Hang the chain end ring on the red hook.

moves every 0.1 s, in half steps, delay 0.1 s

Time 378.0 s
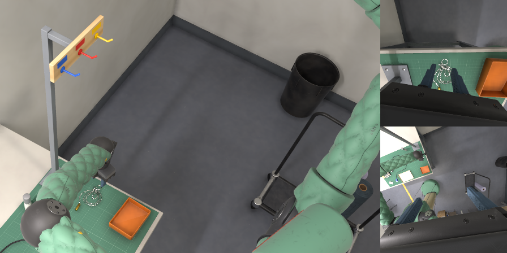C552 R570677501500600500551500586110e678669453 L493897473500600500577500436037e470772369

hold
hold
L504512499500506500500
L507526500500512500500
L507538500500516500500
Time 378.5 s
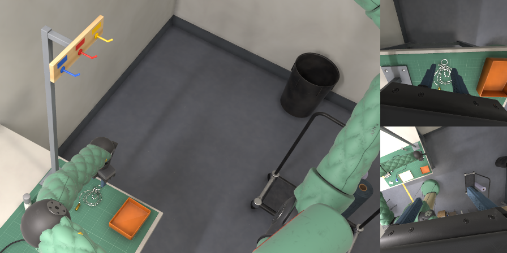C552 R570677501500600500551500586110e678669453 L494898474500600500575500434037e470773369

L504540499500518500500e509562509
L502534499501514502500e503568500
L500526497501508502500e503560500
L500516497500504500500
L502510496500502500500
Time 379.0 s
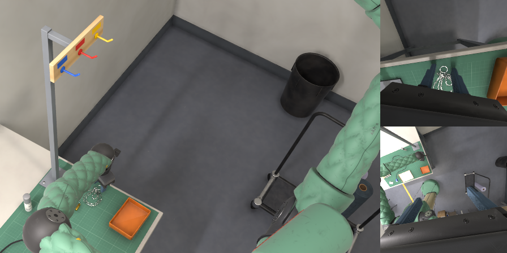C552 R570677501500600500551500586110e678669453 L494908474500600500566500425037e470784369

hold
hold
hold
hold
L500500497500500500497
hold
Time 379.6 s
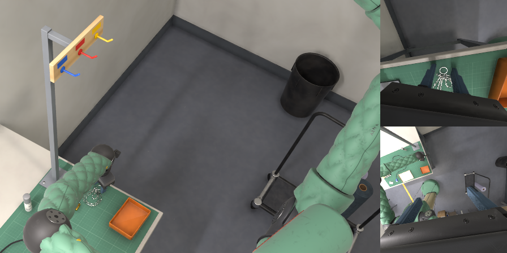C552 R570677501500600500551500586110e678669453 L494909474500600500566500425037e471786369

hold
L500500497500500500497
hold
L500500497500500500497
hold
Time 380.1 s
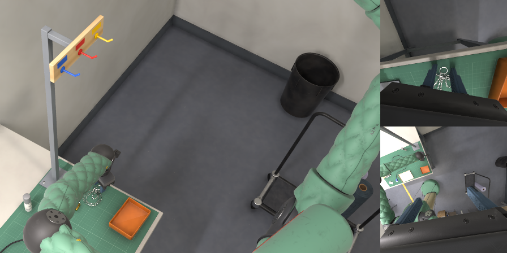C552 R570677501500600500551500586110e678669453 L494909474500600500566500425029e471786369

L500498497500500500497
hold
L500498497500500500497
hold
L502498496500500500497
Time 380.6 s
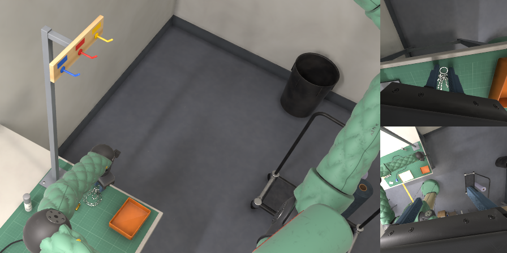C552 R570677501500600500551500586110e678669453 L494909474500600500566500425023e471786369

hold
L502498499500500500497
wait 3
L500500497
hold
hold
L501480494501498502490
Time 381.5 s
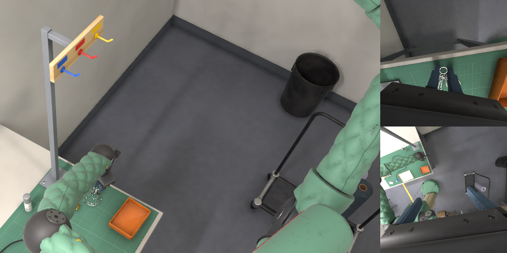C552 R570677501500600500551500586110e678669453 L494909474500600500566500425019e471786369

L500458493502494503490
L497430492507488510490
L496412488509484516500
L497396485511480519500
L497388485513478522500
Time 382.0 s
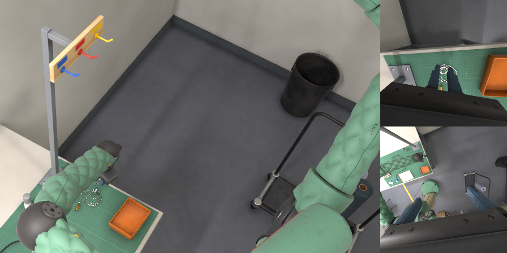C552 R570677501500600500551500586110e678669453 L494896472493600504572508431019e469773367

L494382485517478525500e515388497
L495388482516480523500e519396496
L495384482518480522500e520400491
L493386480519480523500e522406487
L492384479521480522500e526410484
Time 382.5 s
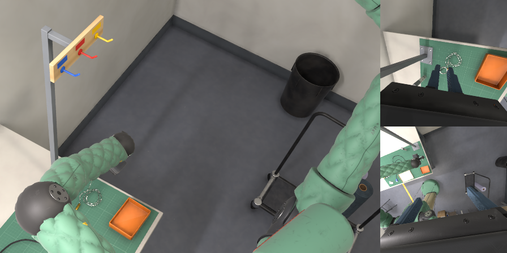C552 R570677501500600500551500586110e678668453 L492863468468593516580536451018e472741363

L494386477521480522500e526416482
L493384476522480521500e527420479
L493384476524480520500e527424476
L492386479524482520500e527430476
L494384477524482520500e529432475
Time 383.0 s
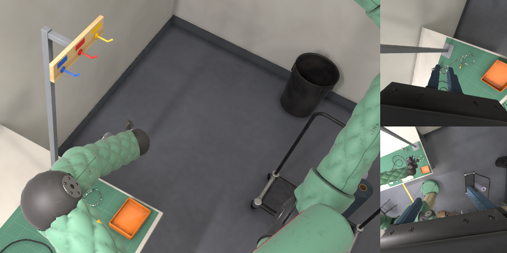C552 R570677501500600500551500586110e678669453 L490832462446580527577560476018e478715355

L494388477525484519500e529438475
L494386477527484520500e530438474
L494384477528484519500e529442472
L495386479527486518500e526448472
L493386480527488518500e526452472
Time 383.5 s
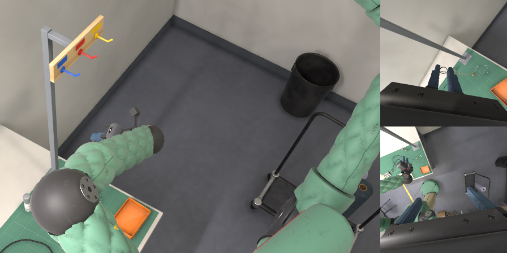C552 R570677501500600500551500586110e678668453 L489805458430563535567574501018e487694345

L495386482529488516500e526456472
L497386482531488512500e524460468
L498386484531486510500e519466467
L498388484531486502500e509472464
L498394487529488496500e503478463
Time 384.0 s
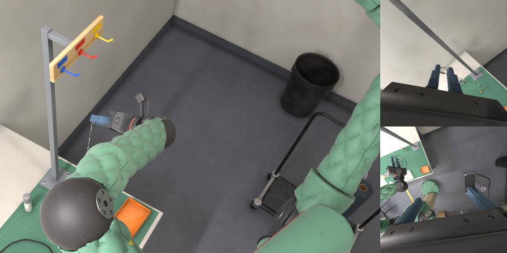C552 R570677501500600500551500586110e678669453 L487771453418542540555577533018e493680333

L499398488529488492500e500482466
L501406492527486490500e496490471
L503412493528486488500e495494476
L505416497528488488500e496496481
L507420500528488488500e498496487
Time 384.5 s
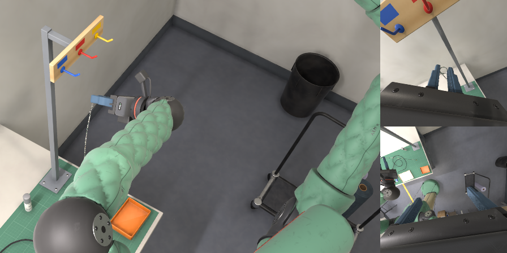C552 R570677501500600500551500586110e678669453 L487748451417538541556562556018e494674320

L508428501527488486500e498498494
L508430504527488486500
L511436505528488488500
L510444507528486488500
L511448509528488488500
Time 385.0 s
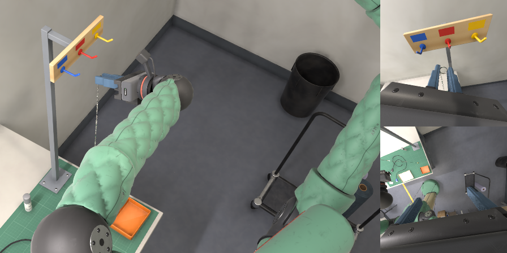C552 R570677501500600500551500586110e678668453 L490728453417538541554535577018e494672316

L512454511528488488500e505504518
L514460510527488486500e507502520
L513464508525488487500
L511470505522490489500
L508476504517492493500
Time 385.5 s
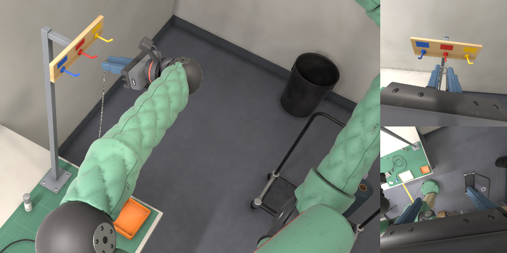C552 R570677501500600500551500586110e678668453 L492718457417538541548511587018e495672317

L504482502514494495500
hold
L502494496
hold
hold
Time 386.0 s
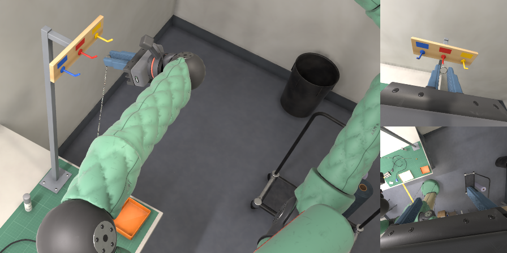C552 R570677501500600500551500586110e678668453 L493715458417538541544500590018e495672318

hold
hold
hold
L501498494
hold
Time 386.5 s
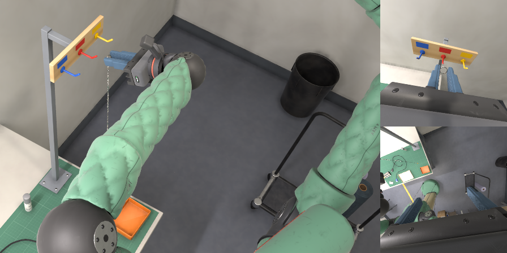C552 R570677501500600500551500586110e678668453 L494715458417538541544500590018e496672318

hold
hold
hold
hold
hold
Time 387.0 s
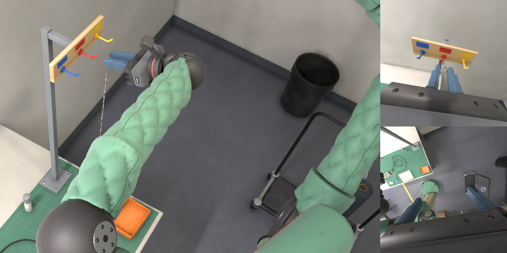C552 R570677501500600500551500586110e678668453 L494715458417538541544500590018e495672318

hold
hold
hold
hold
hold
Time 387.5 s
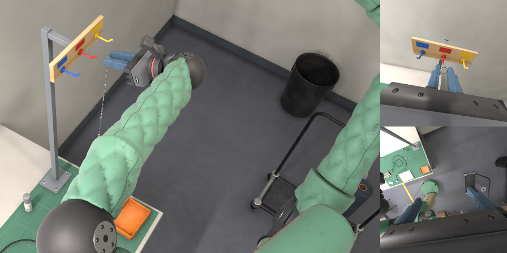C552 R570677501500600500551500586110e678668453 L494715458417538541544500590018e496672318

hold
hold
hold
hold
hold
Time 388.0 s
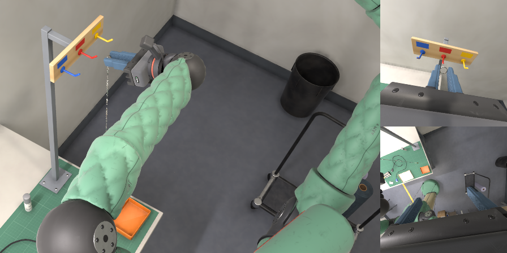C552 R570677501500600500551500586110e678668453 L494715458417538541544500590018e496672318

hold
hold
hold
hold
hold
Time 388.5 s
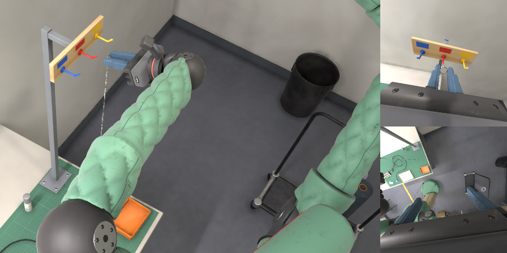C552 R570677501500600500551500586110e678668453 L494715458417538541544500590018e496672318

hold
hold
hold
L493498500
L483502504
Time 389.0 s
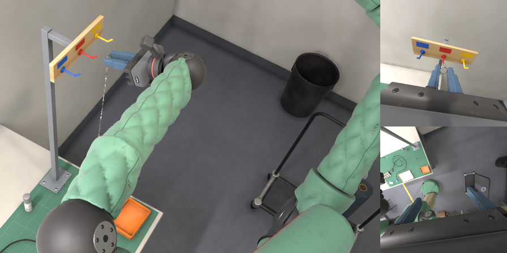C552 R570677501500600500551500586110e678668453 L494715458417538541544500590018e496672318

L477504506
L476506507
L477506506500498497500
L482506505
L485506503500500500500
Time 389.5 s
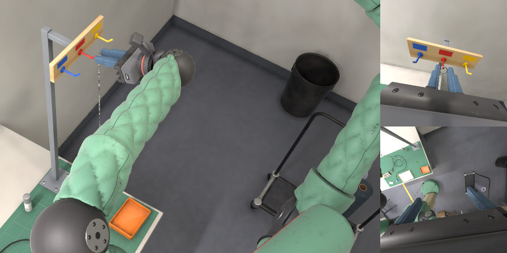C552 R570677501500600500551500586110e678668453 L487717461417539540543500590018e493675320

L487508502
L485512503e495512518
L485512503
L485510503
L485506503
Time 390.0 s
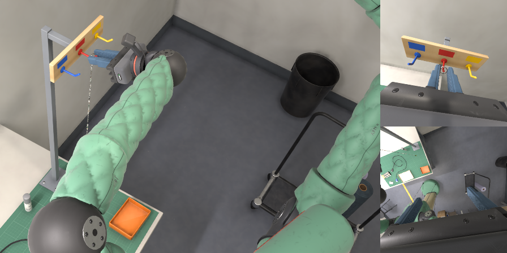C552 R570677501500600500551500586110e678669453 L483721463417538540544500590018e492676321

L485504503
L487502502
L491500501
L493498500
hold
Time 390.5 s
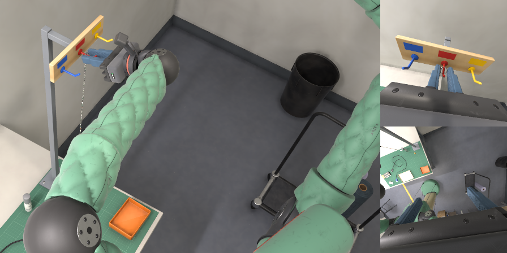C552 R570677501500600500551500586110e678669453 L479723465417539540543500590018e490678322

hold
hold
hold
hold
hold
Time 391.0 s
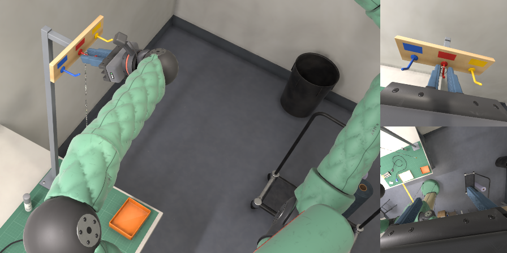C552 R570677501500600500551500586110e678669453 L479723465417539540544500590018e489678322

hold
L502498496500500500526
hold
hold
hold
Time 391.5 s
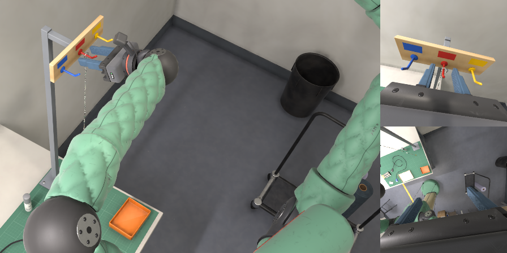C552 R570677501500600500551500586110e678669453 L479723465417539540544500590045e490679322

L501496494500500500522
L512490489
L527484483500500500523
L549474473
L568466462501500502523e528476495
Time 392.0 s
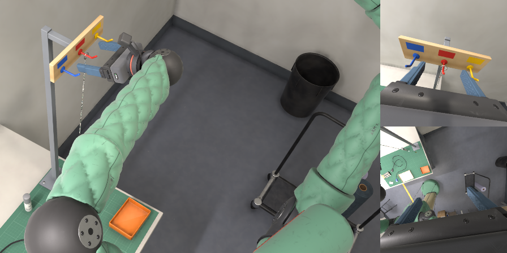C552 R570677501500600500551500586110e678669453 L481721464417539540544500590087e490677322

L582458457e536470492
L587456453e534472493
L576462459e528478495
L556472468e522484499
L529484482
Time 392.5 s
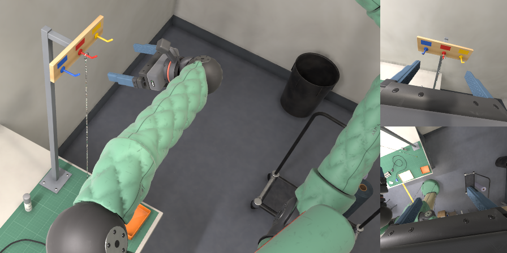C552 R570677501500600500551500586110e678669453 L502712454417538540544500590110e499669316

hold
hold
hold
hold
hold
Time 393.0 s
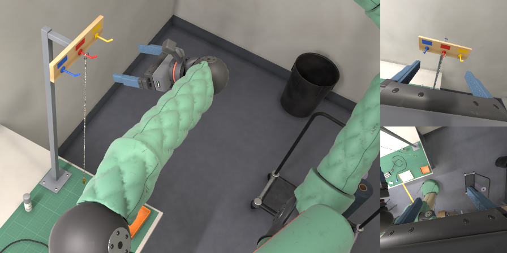C552 R569677501500600500551500586110e678668453 L505710452417538540544500590110e501667315

hold
hold
hold
hold
hold
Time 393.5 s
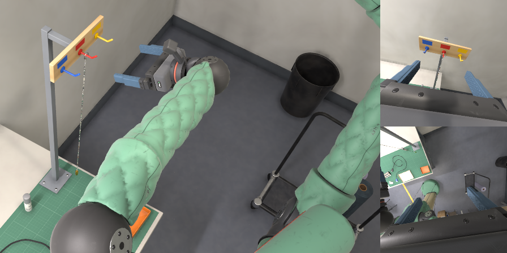C552 R570677501500600500551500586110e678668453 L506710452417538540544500590110e501667315

hold
hold
hold
hold
hold
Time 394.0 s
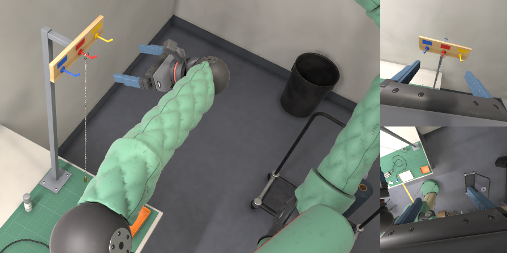C552 R570677501500600500551500586110e678668453 L506710452417538540544500590110e501667315

hold
hold
hold
hold
hold
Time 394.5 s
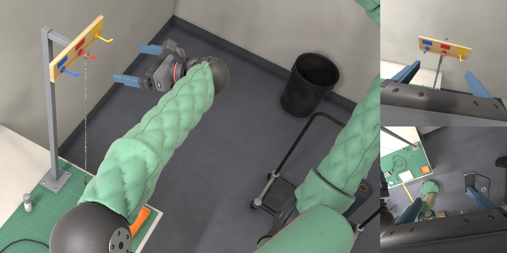C552 R570677501500600500551500586110e678668453 L506710452417538540544500590110e501667315

hold
hold
hold
hold
hold
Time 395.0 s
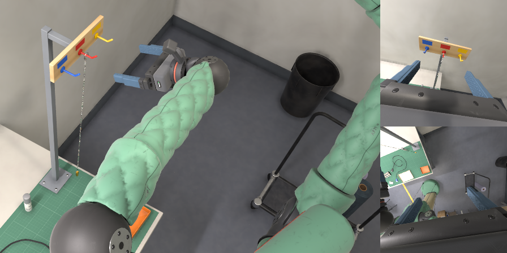C552 R570677501500600500551500586110e678668453 L506710452417538540544500590110e501667315

hold
hold
hold
hold
hold
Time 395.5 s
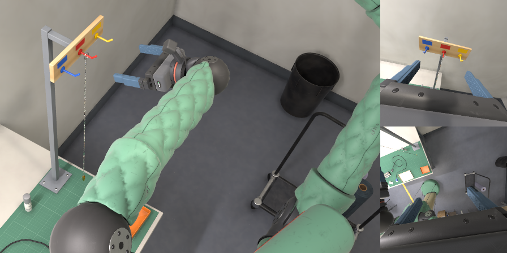C552 R570677501500600500551500586110e678668453 L506710452417538540544500590110e501667315

hold
hold
hold
hold
hold
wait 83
done
